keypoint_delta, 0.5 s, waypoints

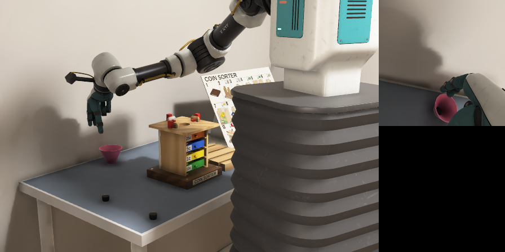R -297 358 1435, 0 100 0, -41 0 91, 94, tips 15 -8 124, 23 101 125, 7 101 125, -10 40 66, -22 40 59. Base. Camera 516, 0 24 97, 100 1 0

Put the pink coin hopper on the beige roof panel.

R520569607445501491556500511t500500500i500500500m500501500r500500500l500500500 B500500500
